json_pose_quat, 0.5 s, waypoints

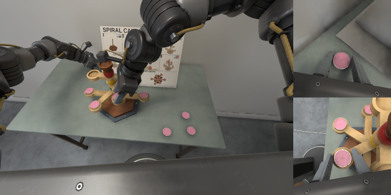R 377 91 923, -6 50 -87, 99 12 0, 44. L 740 240 765, 26 -66 -71, -93 -37 0, 41. Base. Head -4 55. Camera 122 -4 1268, 57 -3 -82, -6 -100 0
{"right": {"position": [0.377, 0.091, 0.923], "rotation": [0.193, -0.640, -0.723, -0.173], "gripper": 0.044}, "left": {"position": [0.740, 0.240, 0.765], "rotation": [0.214, 0.765, -0.519, 0.317], "gripper": 0.041}, "base": [0.000, 0.000, 0.000], "head": [-0.061, 0.967]}

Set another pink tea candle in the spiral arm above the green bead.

{"right": {"position": [0.371, 0.086, 0.929], "gripper": 0.056}, "left": {"position": [0.739, 0.241, 0.776], "gripper": 0.001}, "head": [-0.058, 0.966]}
